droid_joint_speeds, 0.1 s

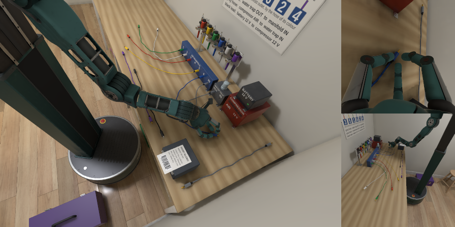R joints 12 24 70 35 -69 42, 670 -74 790, 74 -20 -64, 8 -92 38, 20, tips 0 -20 151, 15 9 151, -15 9 151. Torso joints 644. Base. Camera 441 -419 1432, 3 55 -84, 99 9 9

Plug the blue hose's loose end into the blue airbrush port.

[0.00, 0.12, -0.29, 0.04, 0.14, -0.12, 1.00, 0.000, -0.014, 0.008, 0.022, 0.007, 0.011, -0.017, 0.008, 0.011, 0.000, 0.000, 0.000, 0.00]
